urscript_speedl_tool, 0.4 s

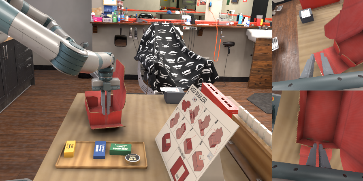R -131 518 1250, 1 100 0, 97 0 25, 9. L -218 448 1614, 65 76 -2, -8 5 -100, 24. Base. Camera 594, 1 31 95, 100 -3 0

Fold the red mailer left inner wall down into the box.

speedl(in_tool([0.000, 0.000, 0.000, 0.00, 0.00, 0.00]), a=5) # right
rq_move(231) # right
speedl(in_tool([-0.105, -0.089, 0.148, 0.29, 0.12, -0.44]), a=5) # left
rq_move(208) # left
set_base([0.000, 0.000, 0.000])
